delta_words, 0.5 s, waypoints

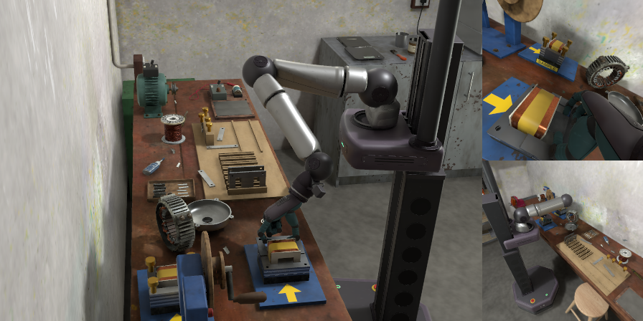R 116 933 1306, 4 97 -23, -99 0 -15, 22, tips 19 21 107, 18 70 109, 7 45 63, -11 43 56, -22 42 51. Base. Camera 994, 1 46 89, 100 -2 0

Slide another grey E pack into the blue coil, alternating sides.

R near 4 tipaway 0 close 15t500516494i501484492m500500500r500500500l500500500 B500500500
